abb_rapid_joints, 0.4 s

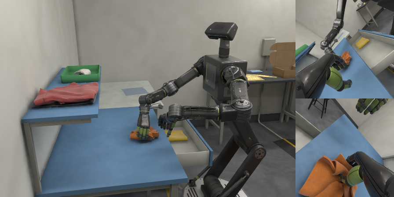R joints 57 -1 -60 55 -118 63 134, 543 95 850, 13 -10 -99, 7 99 -9, 22, tips 15 28 124, 21 66 125, 4 66 125, -13 65 122, -27 68 109. L joints 51 68 -55 90 126 -71 -88, 443 289 967, 13 -24 -96, 7 97 -24, 46, tips 15 -16 124, 21 -78 125, 4 -77 126, -13 -78 121, -28 -80 110. Torso joints 468. Base. Camera 725 1529 1574, -13 -94 -31, -99 15 -1
T_ROB_R: MoveAbsJ [56.6,-1.2,-60.3,55.4,-117.9,63.4,134.0], vmax, fine, tool0;
T_ROB_R: g_MoveTo 22.3;
T_ROB_R: Set_thumb [15.4,28.5,124.4];
T_ROB_R: Set_index [21.0,65.5,125.4];
T_ROB_R: Set_middle [4.0,65.9,125.4];
T_ROB_R: Set_ring [-12.7,65.4,121.5];
T_ROB_R: Set_little [-27.4,67.6,109.0];
T_ROB_L: MoveAbsJ [50.9,67.9,-55.2,90.0,125.6,-71.0,-87.9], vmax, fine, tool0;
T_ROB_L: g_MoveTo 46.5;
T_ROB_L: Set_thumb [15.0,-16.1,124.3];
T_ROB_L: Set_index [21.1,-77.7,125.2];
T_ROB_L: Set_middle [4.0,-77.5,125.6];
T_ROB_L: Set_ring [-12.8,-77.9,121.3];
T_ROB_L: Set_little [-28.0,-80.0,109.6];
Set_torso [467.6];
Set_base [0.0,0.0,0.0];

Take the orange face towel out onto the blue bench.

T_ROB_R: MoveAbsJ [58.3,-1.1,-64.1,54.3,-114.5,60.6,134.6], vmax, fine, tool0;
T_ROB_R: g_MoveTo 45.0;
T_ROB_R: Set_thumb [14.2,15.1,124.0];
T_ROB_R: Set_index [21.1,73.4,125.4];
T_ROB_R: Set_middle [3.9,74.0,125.4];
T_ROB_R: Set_ring [-12.7,74.0,121.6];
T_ROB_R: Set_little [-27.5,76.4,109.1];
T_ROB_L: MoveAbsJ [50.9,67.9,-55.2,90.0,125.6,-70.9,-88.0], vmax, fine, tool0;
T_ROB_L: Set_thumb [15.1,-15.9,124.3];
T_ROB_L: Set_index [21.1,-77.1,125.2];
T_ROB_L: Set_ring [-12.8,-77.2,121.3];
T_ROB_L: Set_little [-27.9,-79.4,109.5];
Set_base [-0.1,0.1,0.0];
